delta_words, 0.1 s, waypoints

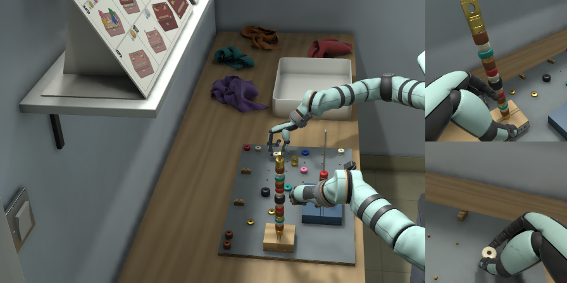R 144 1137 1694, -20 82 -54, -94 0 34, 8, tips 13 23 104, 14 50 105, 5 37 60. L 183 1007 1266, 9 86 50, 96 5 -26, 29, tips 13 -11 105, 13 -68 105, 5 -37 62. Base. Camera 1176, -3 54 84, 100 5 0

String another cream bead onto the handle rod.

R right 3 up 17 near 10 cw 1 close 8t501511497i502489496m500500499 L left 18 up 2 near 14 tipaway 1 cw 1 open 1t500501500i500501500m499500500 B500500500
